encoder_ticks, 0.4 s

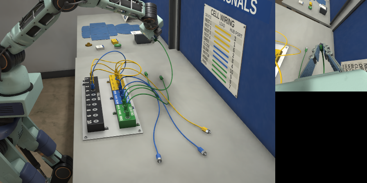R joints 16 45 40 78 29 48 44, 641 302 223, 13 78 -62, 73 34 59, 15. Torso joints 355. Base. Camera 518 -1192 687, 2 89 -45, 100 -4 -3
2229,2563,2505,2938,2377,2589,2554,15,355,0,0,2048

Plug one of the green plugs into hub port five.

2405,2449,2631,3118,2310,2590,2204,8,355,0,0,2048
